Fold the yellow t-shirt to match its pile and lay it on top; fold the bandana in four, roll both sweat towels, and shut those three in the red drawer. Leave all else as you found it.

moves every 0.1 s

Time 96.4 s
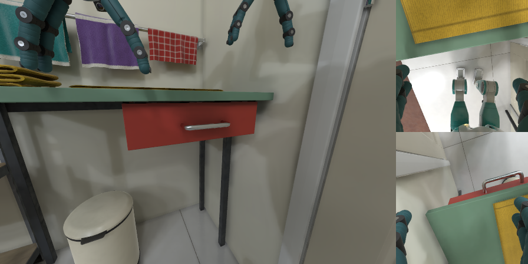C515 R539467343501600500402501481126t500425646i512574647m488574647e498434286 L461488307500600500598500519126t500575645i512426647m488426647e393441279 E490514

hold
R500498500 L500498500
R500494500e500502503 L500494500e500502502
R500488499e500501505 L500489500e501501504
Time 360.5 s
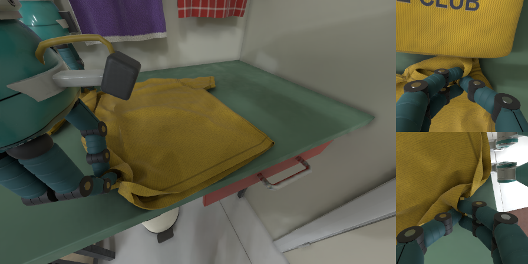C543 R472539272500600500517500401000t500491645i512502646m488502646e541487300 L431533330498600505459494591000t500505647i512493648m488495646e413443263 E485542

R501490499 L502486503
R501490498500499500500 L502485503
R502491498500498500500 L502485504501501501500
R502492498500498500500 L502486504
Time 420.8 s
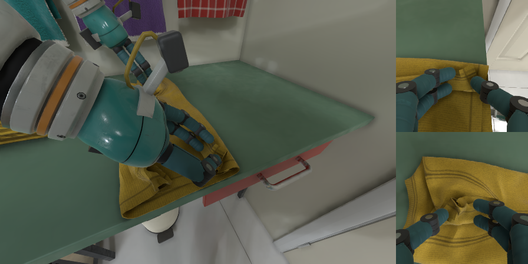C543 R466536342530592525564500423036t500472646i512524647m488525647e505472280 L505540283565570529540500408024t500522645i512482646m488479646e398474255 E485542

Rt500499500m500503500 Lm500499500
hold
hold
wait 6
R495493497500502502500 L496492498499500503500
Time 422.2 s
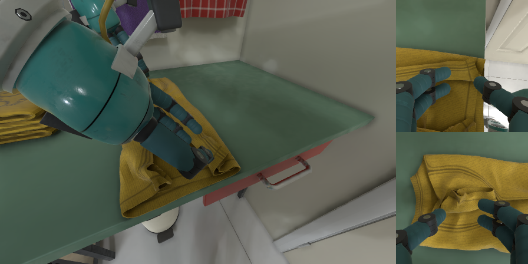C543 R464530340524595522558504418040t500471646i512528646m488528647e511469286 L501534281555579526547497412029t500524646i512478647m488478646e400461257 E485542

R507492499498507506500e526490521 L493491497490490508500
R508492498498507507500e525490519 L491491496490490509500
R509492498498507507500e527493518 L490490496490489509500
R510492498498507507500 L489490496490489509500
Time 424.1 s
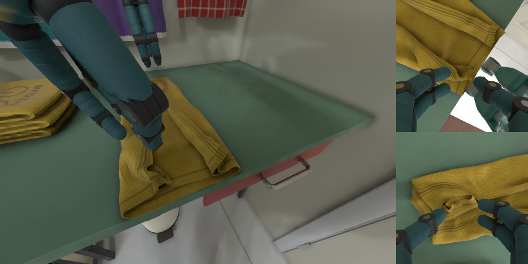C543 R475520338504599512532510406040t500471646i512528646m488528647e542463304 L486523275519598508580490440029t500524646i512478647m488478646e407439258 E485542

R506514512498491502500 L494500497497488501500e501494498
R507517513497489502500t500505500m500495500 L493500497496485501500
R506516512497488502500t500502500i500499500m500499500 L493499496496484502500
R504515510498488502500t500507498i500495499m500495499 L494500496496484502500
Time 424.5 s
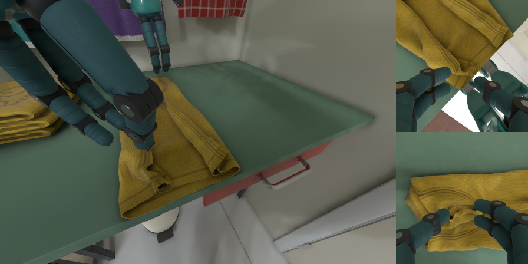C543 R477527343500600508547507412030t500476645i512523646m488523647e544467305 L484523274515599507591489459029t500524646i512478647m488478646e407437257 E485542

R502514507498489502500t500502500i500499500m500498500 L494500497496485502500
R501515505499492501500t500506499i500496499m500495499 L495501497497485503500
R499516504500496501500t500498501i500500501m500501501 L495502496497484503500
R499516502500498500500 L496503496497484503500
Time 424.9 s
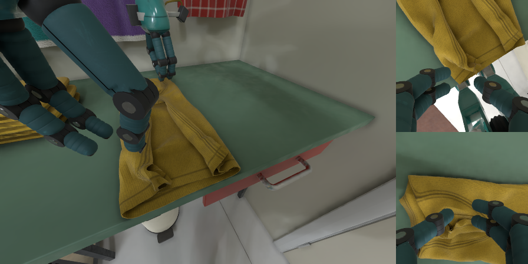C543 R478534346497600506557507418022t500481645i512520646m488519646e544471304 L481523272510599505598491482029t500524646i512478647m488478646e408436257 E485542

R498512501500498500500 L497503497497484503500
R494506497m500501500 L497502498497485504500
R490502493501500500500 L497502498497487505500e510494504
R485500489502500500500 L498502498497488504500
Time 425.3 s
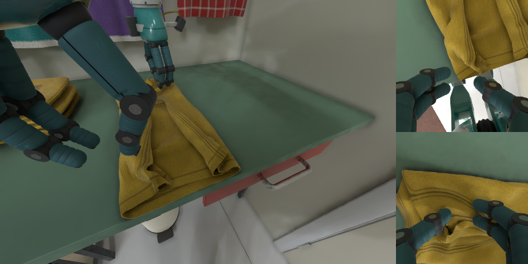C543 R475537344497600507558507419026t500478646i512521647m488521647e542473304 L479525271503600502600497505029t500524646i512478647m488478646e411435259 E485542

R483499487 L499501498498489504500
R483499486 L499501499499490502500
R483498487500500501500 L499501499500491501500
R483498487 L498501499500491500500
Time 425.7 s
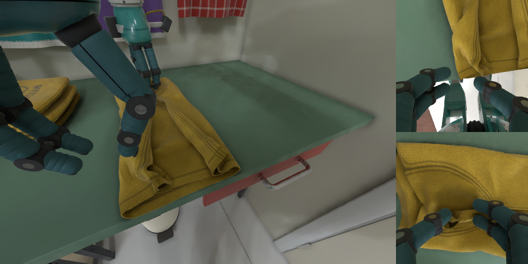C543 R468537339497600508558509419026t500478646i512521647m488521647e537473302 L479525270500600500598500521029t500524646i512478647m488478646e413434260 E485542

R483498487 L499501499500491500500
R482499487 L499501500500491500500
R483499487 L499501500500492500500
R486496487500503500500e488494495 L499501500500493500500
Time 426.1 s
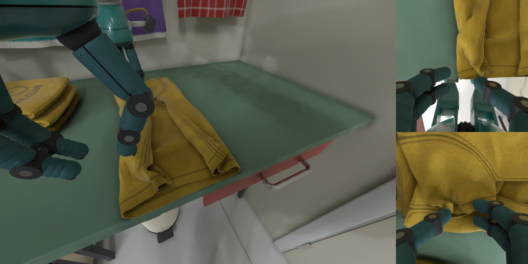C543 R461536333496600508558509419026t500478646i512521647m488521647e531473300 L478525270500600500594500534029t500524646i512478647m488478646e413434260 E485542

R489491489499507500500 L500501500500494500500
R494485492499508500500 L501500500500496500500
R498484495498507500500 L500500500500497500500
R500488498499504500500
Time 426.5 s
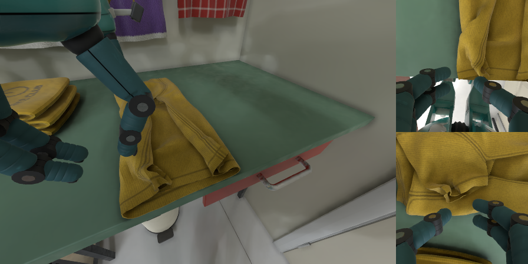C543 R457531329497600507549507413026t500478646i512521647m488521647e529469298 L478526270500600500592500540029t500524646i512478647m488478646e413434260 E485542

R500496500500502500500 L500500500
hold
hold
hold
B499501500
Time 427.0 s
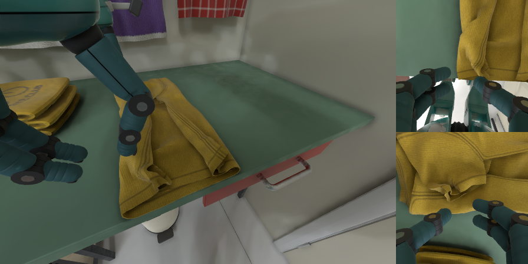C543 R457529329497600507548507412026t500478646i512521647m488521647e529469299 L478526270500600500591500541029t500524646i512478647m488478646e413434260 E485542

B492505500
B479511499
R499498496 B470516499
B469517499
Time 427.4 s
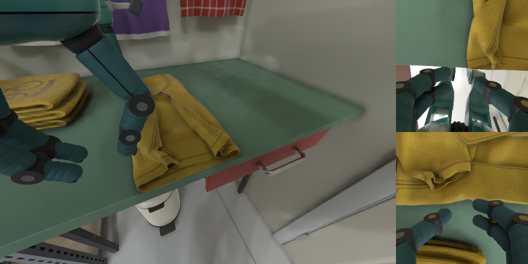C542 R457529329497600507548507413026t500478646i512521647m488521647e529469301 L478526270499600500591500540029t500524646i512478647m488478646e414434262 E485542

B478513500
hold
hold
hold
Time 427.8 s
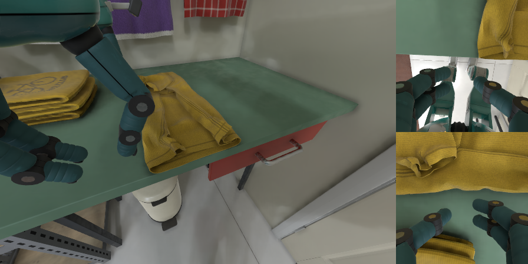C543 R457530329497600506548507412026t500478646i512521647m488521647e529469298 L478526270500600500591500540029t500524646i512478647m488478646e413434259 E485542

hold
hold
hold
hold
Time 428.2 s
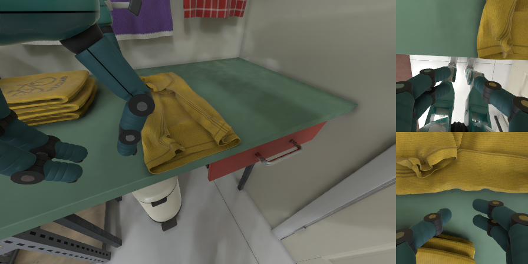C543 R457529329497600507548507413026t500478646i512521647m488521647e529469299 L478526270500600500591500540029t500524646i512478647m488478646e413434260 E485542

hold
hold
hold
R513498496499507500500t500498500i500501500m500501500 L501500502
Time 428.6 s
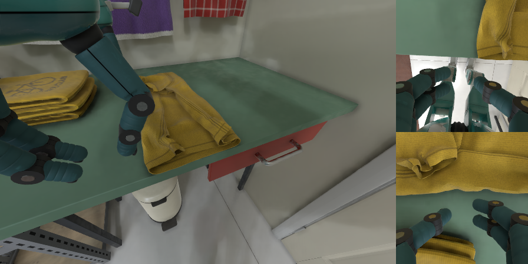C543 R458529328497600507547507412027t500478646i512521647m488521647e529469299 L478526270500600500591500540029t500524646i512478647m488478646e413434260 E485542

R526496493499514500500 L502501505
R532495493499517500500t500499500 L503501506
R530495492498517500500 L503501505
R528497491498516500500 L502502504
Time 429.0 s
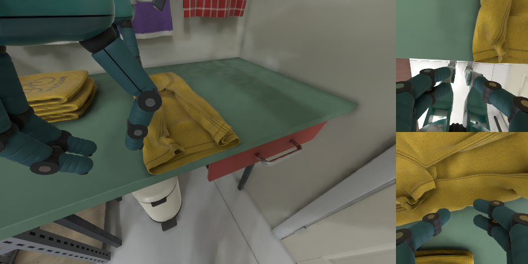C543 R471527325499600505523505403029t500476646i512522647m488522647e542469304 L479526273500600500591500540029t500524646i512478647m488478646e414435260 E485542

R527497491498516500500 L502502505
R527497491498517500500 L502501505
R526498491498517500500 L503501505
R524499491498516500500 L503502505
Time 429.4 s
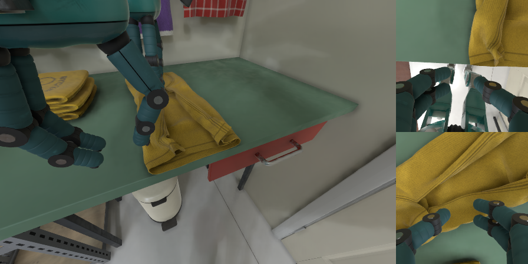C543 R483526321499600503498503400029t500476646i512522647m488522647e555470307 L480527275499600500591500540029t500524646i512478647m488478646e415436261 E485542

R523499491498516500500e522498502 L502502505
R522499490498517500500 L502502505
R521499490498517500500 L503502504
R519500489498516499500 L503502504
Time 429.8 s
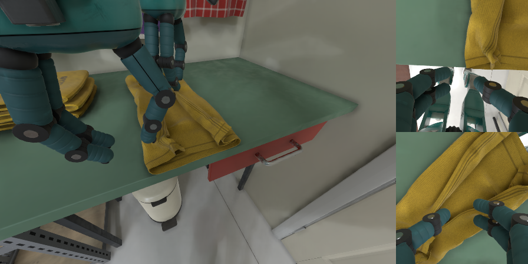C543 R492526317499600501473501404029t500476646i512522647m488522647e565470307 L482528277499600500591500540029t500524646i512478647m488478646e417437263 E485542

R519500489499516499500 L503502505
R518501489499517500500 L502503505
R518501488499517500500 L503503505
R518502488500516500500 L503503505
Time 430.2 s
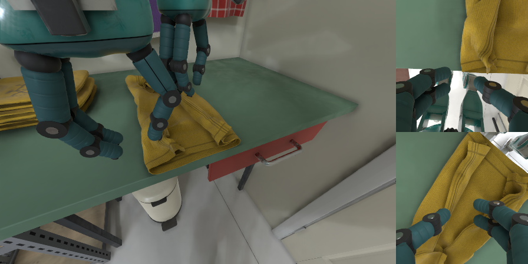C543 R500526312500600500450500414029t500476646i512522647m488522647e573471307 L483529279499600500591500540029t500524646i512478647m488478646e418438264 E485542

R517503488500516500500 L503503505
R516504487500517500500 L503503505
R516506486500517500500 L503503505
R516506487500517500500 L503504504
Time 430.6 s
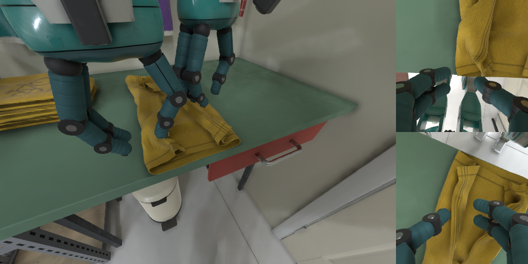C543 R507528306500600501429500429029t500476646i512522647m488522647e581473306 L484530281499600500591500540029t500524646i512478647m488478646e420439265 E485542

R514507487499516500500 L503504504
R513507486499516500500 L503504504
R512508486500517500500 L503504505
R511508486500517500500 L503504504500500499500
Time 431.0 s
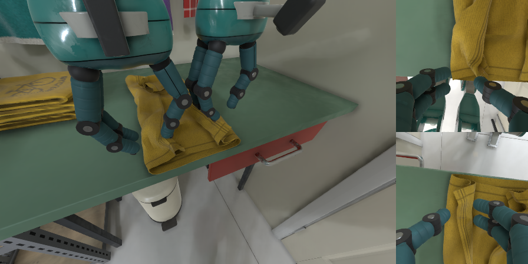C543 R513531300500600500414500449029t500476646i512522647m488522647e587475304 L485532283500600500591500540029t500524646i512478647m488478646e421441266 E485542

R509508487500515500500 L503504504
R505505492500509500500 L502503503500500500500
R502502497
hold
hold
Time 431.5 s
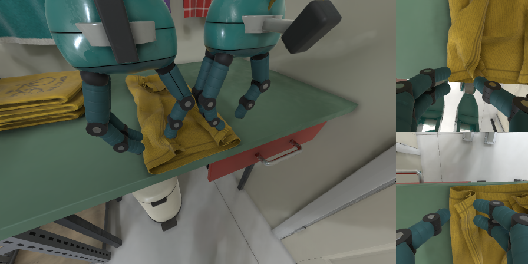C543 R515533297500600500409500459029t500476646i512522647m488522647e589477303 L486533284500600500591500540029t500524646i512478647m488478646e422442267 E485542

R499506498t500501500i500499500m500499500 L501506499t500499500i500501500
R497512496 L502512498t500495499i500503499m500502500
R498515497t500501500 L502515499t500499500i500501500m500499500
R499515499 L501514499m500501500
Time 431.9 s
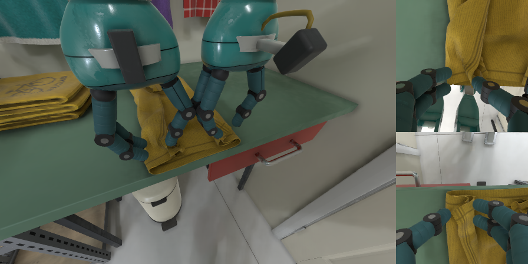C543 R514537296500600500409500459027t500477645i512522647m488521647e588479303 L487537284500600500591500540025t500521645i512479646m488478646e423445268 E485542

R499515499 L501513499
R499514499 L501511500
R500508499 L500507501
R500503500
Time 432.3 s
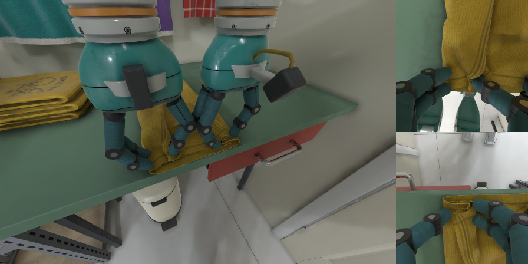C543 R514543296500600500409500459027t500477645i512521647m488521647e588482302 L487542284500600500592500540026t500522646i512479647m488479646e424448269 E485542

R500501500500500500500
hold
Lt500501500
hold
R500501500m500501500 L500502500
R500503500 L500503500
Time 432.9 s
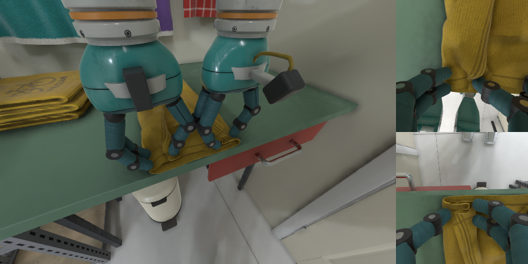C543 R514543296500600500409500459027t500477645i512521647m488521647e588483302 L487543284500600500592500540026t500522645i512479647m488479646e423448269 E485542

L500503500t500502500
Rm500502500
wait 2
R499501499t500505500i500495500m500496500 L501502501t500497501i500505500m500504500
hold
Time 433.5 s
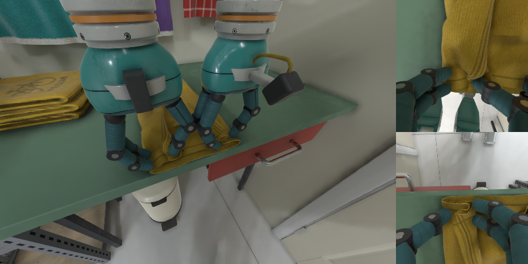C543 R514544296500600500409500460025t500478646i512520647m488519646e589483302 L487543284501600501592499540024t500521645i512480647m488480646e423448269 E485542

R498501499t500505500i500495500m500495500 L502502501t500496500i500505500m500504500
Rt500505500i500495500m500495500 Lt500495500i500505500m500504500
R499501500t500505500i500495500m500495500 L501502500t500495500i500505500m500504500
R499501500t500506500i500494500m500495500 Li500505500m500504500
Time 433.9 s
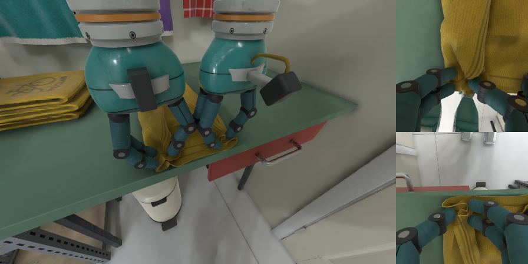C543 R514543295500600500409500459014t500484646i512516647m488514647e588483302 L488543284501600501592499540014t500516645i512486647m488484646e424448269 E485542

R499502500t500506500i500494500m500495500 L500502500t500495500i500506500m500505500
R499502500t500507500i500494500m500494500 L500502500t500495500i500506500
Rt500507499i500493499m500494499 L501502500t500495500i500506500m500505500
R500502500t500501499i500493499m500493499 Lt500500499i500506500m500505500
